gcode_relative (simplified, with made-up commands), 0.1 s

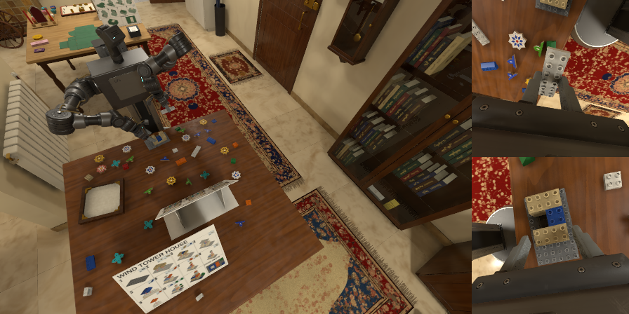R 398 -62 69, -1 47 -88, 100 3 0, 72. L 369 108 222, -1 21 -98, -100 -4 0, 31. Base. Camera 1423 -102 1156, -44 34 -83, 56 83 5

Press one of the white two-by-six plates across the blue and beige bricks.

T1 G91 G1 X4.3 Y-15.6 Z3.9 A-0.1 B1.7 C-6.1 S80.4
T2 G91 G1 X0.9 Y-2.1 Z-2.0 A0.0 B0.0 C0.0 S0.1
